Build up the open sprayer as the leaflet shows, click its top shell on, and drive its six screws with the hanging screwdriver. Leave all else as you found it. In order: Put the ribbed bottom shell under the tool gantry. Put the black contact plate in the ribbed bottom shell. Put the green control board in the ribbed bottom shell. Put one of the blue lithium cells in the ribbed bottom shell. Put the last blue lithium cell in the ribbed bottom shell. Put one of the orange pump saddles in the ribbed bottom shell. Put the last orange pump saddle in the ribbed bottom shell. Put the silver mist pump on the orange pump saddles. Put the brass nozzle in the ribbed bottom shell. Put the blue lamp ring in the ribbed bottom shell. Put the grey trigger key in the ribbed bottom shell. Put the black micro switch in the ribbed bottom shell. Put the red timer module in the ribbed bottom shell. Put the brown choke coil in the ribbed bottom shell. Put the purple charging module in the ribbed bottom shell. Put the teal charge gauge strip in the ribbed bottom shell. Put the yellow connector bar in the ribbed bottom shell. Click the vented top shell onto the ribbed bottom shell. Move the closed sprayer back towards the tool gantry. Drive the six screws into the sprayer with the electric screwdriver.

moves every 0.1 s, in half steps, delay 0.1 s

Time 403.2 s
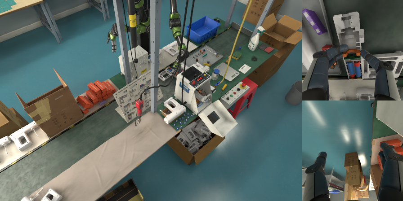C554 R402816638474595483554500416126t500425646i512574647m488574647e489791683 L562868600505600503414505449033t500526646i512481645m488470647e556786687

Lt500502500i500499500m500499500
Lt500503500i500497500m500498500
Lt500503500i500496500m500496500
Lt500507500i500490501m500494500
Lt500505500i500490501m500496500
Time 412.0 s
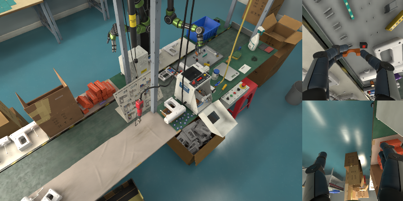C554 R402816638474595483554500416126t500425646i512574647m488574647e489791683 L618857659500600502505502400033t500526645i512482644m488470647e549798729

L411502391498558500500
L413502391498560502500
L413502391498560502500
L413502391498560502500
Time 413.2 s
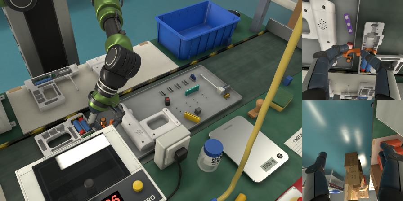C547 R299618427472595486544500410126t500425646i512574647m488574647e392593462 L467661377502600501416502447033t500526645i512482644m488470647e461592469

L458514460500516500500
L476510478
hold
L498500500
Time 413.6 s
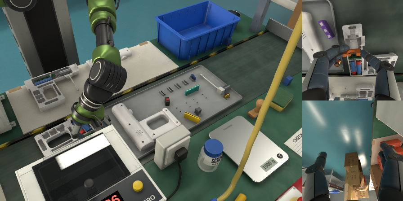C547 R299618427472595486544500410126t500425646i512574647m488574647e392593462 L459664368502600502410503457033t500526645i512482644m488470647e460587458

hold
hold
hold
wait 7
L498504502502502498500
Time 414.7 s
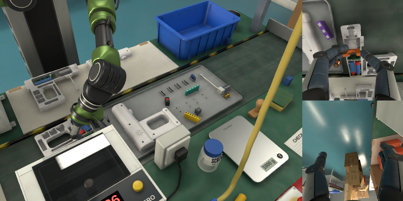C547 R299618427472595486544500410126t500425646i512574647m488574647e392593462 L459664368502600501410502457033t500526645i512482644m488470647e460587458

L496508500503504494500
L494514501
L494516501502504496500
L498518502
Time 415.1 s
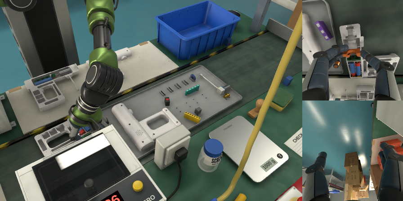C547 R299618427472595486544500410126t500425646i512574647m488574647e392593462 L458666368504600503409505458033t500526645i512482644m488470647e460586457

L500518502
L500518502
L500516502
Lt500491498m500517495
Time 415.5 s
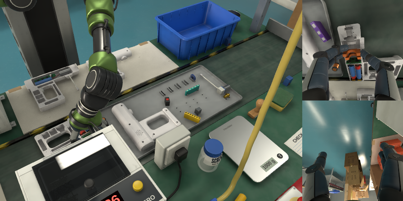C547 R299618427472595486544500410126t500425646i512574647m488574647e392593462 L458670368505600503409506459033t500526645i512482644m488470647e460585455

hold
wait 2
Lt500495499m500508498
Lt500499500m500500501
Lt500501500i500498500m500499500
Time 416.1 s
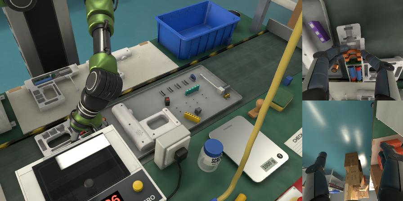C547 R299618427472595486544500410126t500425646i512574647m488574647e392593462 L458670368505600503409506459034t500527645i512482644m488470647e460585455

Lt500503500i500497500m500498500
Lt500504500i500495500m500497499
Lt500506500i500489501m500495499
Li500489502m500497500
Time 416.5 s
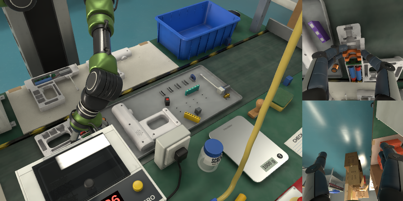C547 R299618427472595486544500410126t500425646i512574647m488574647e392593462 L458670368505600503409506459040t500530645i512478644m488467647e460585455

Li500491502m500500501
Li500495501m500501500
hold
L500494502i500498500
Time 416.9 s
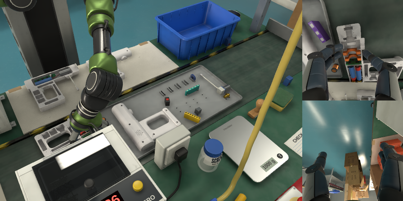C547 R299618427472595486544500410126t500425646i512574647m488574647e392593462 L458670368505600503409506459050t500534645i512468646m488466647e460585455

L502488502
L502480502
L502472504
L500474504
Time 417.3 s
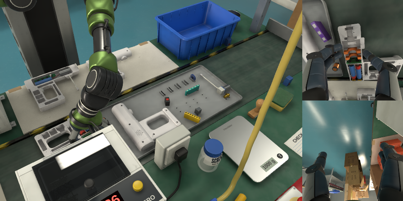C547 R299618427472595486544500410126t500425646i512574647m488574647e392593462 L458668368505600503409506459051t500534645i512467646m488466647e460585455

L500482502
hold
hold
hold
L515484510500494500500t500496500i500504500m500504500
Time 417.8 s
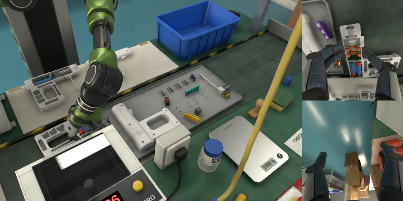C547 R299618427472595486544500410126t500425646i512574647m488574647e392593462 L458665368505600503409506459051t500534645i512467646m488466647e460586456

L537472524498488500500t500493500i500507500m500507500
L569474543498478500500t500496500i500503500m500503500
L593486559498470500500i500502500m500503500
L612496569498460500500t500496500i500504500m500505500
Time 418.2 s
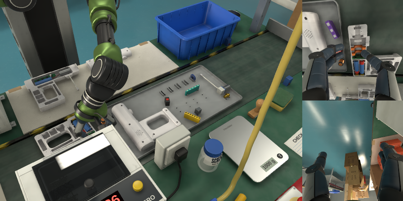C547 R299618427472595486544500410126t500425646i512574647m488574647e392593462 L464662371505600502412505454041t500529645i512471646m488471647e461589462

L618500574498456500500
L620500576498452500500t500496500i500504500m500505500
L620500576498450500500t500497499m500503499
L620500576500446500500t500492498i500506499m500506498
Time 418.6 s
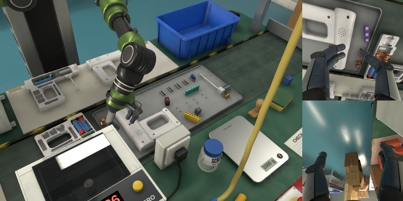C547 R299618427472595486544500410126t500425646i512574647m488574647e391593462 L487662385503600502429504430032t500525645i512475646m488476647e465595477

L620502576500444500500t500499500i500501500m500502500
L620502574500442500500t500495499i500504499m500504499
L620502574498442498500t500503501i500499500m500498501
L618502574498442498500t500503501i500499501
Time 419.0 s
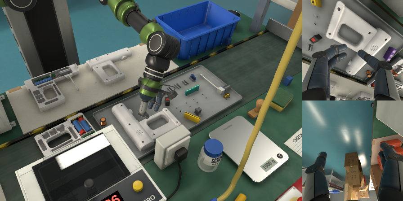C547 R299618427472595486544500410126t500425646i512574647m488574647e391593462 L508662397501600502457503410024t500520644i512479646m488480645e468596484

L618500574500442498500i500498501
L620500574500442500500
L620500574500442500500
L620500576500442500500
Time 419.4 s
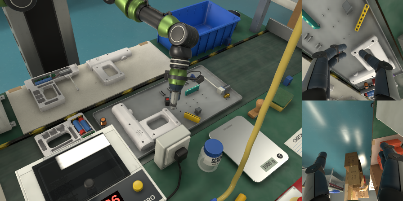C547 R299618427472595486544500410126t500425646i512574647m488574647e391593462 L527662408500600502486502401029t500524645i512477647m488478646e470597487

L620500574500444498500
L620500574500446498500
L620500574502448498500
L618500574502452500500
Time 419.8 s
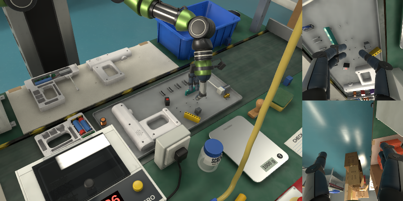C547 R300618427472595486544500410126t500425646i512574647m488574647e391593462 L549663421499600501521502402030t500524645i512477647m488477646e476595488

L614502573502456500500
L603504564500464500500
L590508555500470498500
L569512543502478498500
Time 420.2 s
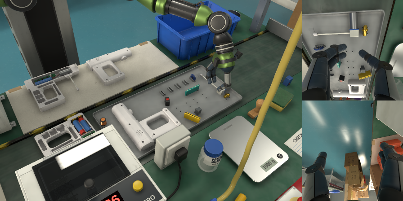C547 R300618427472595486544500410126t500425646i512574647m488574647e391593462 L571664434498600501549502413030t500524645i512477647m488477646e489591487

L550514533502484498500
L528510519
hold
hold
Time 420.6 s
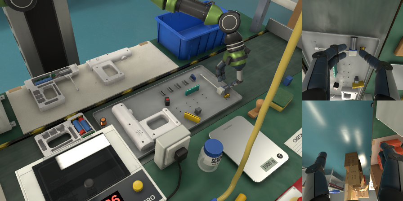C547 R300618427472595486544500410126t500425646i512574647m488574647e391593462 L580666440498600502556503417030t500524645i512477647m488477646e494588487

hold
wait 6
L496498500
hold
hold
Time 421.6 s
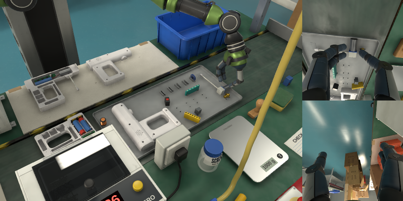C547 R300618427472595486544500410126t500425646i512574647m488574647e392593462 L580666440499600502556502417030t500524645i512477647m488477646e494588487

hold
L498514502
L496532502
L496542502
L496538502
